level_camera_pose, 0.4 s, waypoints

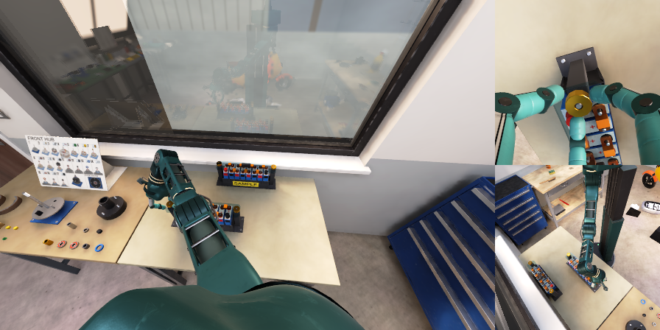R -348 645 386, 0 100 0, 78 0 63, 34, tips 0 -25 152, 21 12 152, -23 13 152. Base. Head 34 46. Camera 1651, 0 72 70, 100 0 0
R413661347500600500578500563034t500500500i500500500m500500500 B500500500 E500500

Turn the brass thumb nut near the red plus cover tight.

R413661347500600500576500565036t500498500i502501500
